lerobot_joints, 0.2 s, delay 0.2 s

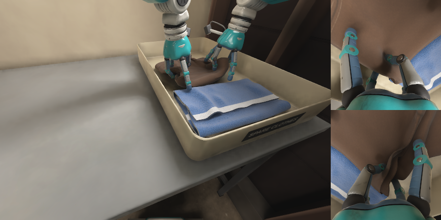R joints 77 27 -81 35 -75 72 -91, 618 -199 842, -1 21 -98, 33 -92 -20, 5, tips 0 -8 123, 76 0 122, 0 10 122, -76 0 122. L joints 88 2 -95 36 -75 60 -23, 563 -50 839, 11 -17 -98, 30 -93 19, 3, tips 0 6 122, 79 0 121, 0 -11 121, -79 0 121. Torso joints 448. Base. Head 0 43. Camera 160 0 1046, 73 0 -68, 0 -100 0
{"right_j1.pos": 77.4, "right_j2.pos": 27.5, "right_j3.pos": -80.5, "right_j4.pos": 35.3, "right_j5.pos": -75.5, "right_j6.pos": 72.2, "right_j7.pos": -90.8, "right_grip.pos": 4, "right_thumb_x.pos": 0.0, "right_thumb_y.pos": -7.6, "right_thumb_z.pos": 123.4, "right_index_x.pos": 75.7, "right_index_y.pos": 0.0, "right_index_z.pos": 122.1, "right_middle_x.pos": 0.0, "right_middle_y.pos": 10.5, "right_middle_z.pos": 122.2, "right_ring_x.pos": -75.7, "right_ring_y.pos": 0.0, "right_ring_z.pos": 122.0, "left_j1.pos": 88.1, "left_j2.pos": 2.3, "left_j3.pos": -95.0, "left_j4.pos": 36.4, "left_j5.pos": -75.4, "left_j6.pos": 60.4, "left_j7.pos": -23.3, "left_grip.pos": 3, "left_thumb_x.pos": 0.0, "left_thumb_y.pos": 5.6, "left_thumb_z.pos": 122.1, "left_index_x.pos": 78.9, "left_index_y.pos": 0.0, "left_index_z.pos": 120.8, "left_middle_x.pos": 0.0, "left_middle_y.pos": -11.3, "left_middle_z.pos": 120.8, "left_ring_x.pos": -78.9, "left_ring_y.pos": 0.0, "left_ring_z.pos": 120.8, "t1.pos": 448.0, "forward.pos": 0.0, "left.pos": 0.0, "turn_left.pos": 0.0, "pan.pos": 0.1, "tilt.pos": 43.0}

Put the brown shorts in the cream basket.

{"right_j1.pos": 77.6, "right_j2.pos": 27.3, "right_j3.pos": -81.0, "right_j4.pos": 34.9, "right_j5.pos": -76.1, "right_j6.pos": 72.1, "right_j7.pos": -90.8, "right_grip.pos": 50, "right_thumb_x.pos": 0.0, "right_thumb_y.pos": -41.8, "right_thumb_z.pos": 123.4, "right_index_x.pos": 91.3, "right_index_y.pos": 0.0, "right_index_z.pos": 112.1, "right_middle_x.pos": 0.0, "right_middle_y.pos": 46.1, "right_middle_z.pos": 122.9, "right_ring_x.pos": -91.4, "right_ring_y.pos": 0.0, "right_ring_z.pos": 112.1, "left_j1.pos": 88.3, "left_j2.pos": 1.7, "left_j3.pos": -95.2, "left_j4.pos": 35.3, "left_j5.pos": -75.3, "left_j6.pos": 61.8, "left_j7.pos": -23.6, "left_grip.pos": 49, "left_thumb_x.pos": 0.0, "left_thumb_y.pos": 41.6, "left_thumb_z.pos": 123.0, "left_index_x.pos": 91.0, "left_index_y.pos": 0.0, "left_index_z.pos": 112.9, "left_middle_x.pos": 0.0, "left_middle_y.pos": -44.0, "left_middle_z.pos": 122.6, "left_ring_x.pos": -91.0, "left_ring_y.pos": 0.0, "left_ring_z.pos": 112.9, "t1.pos": 448.0, "forward.pos": 0.0, "left.pos": 0.0, "turn_left.pos": 0.0, "pan.pos": 0.0, "tilt.pos": 43.0}
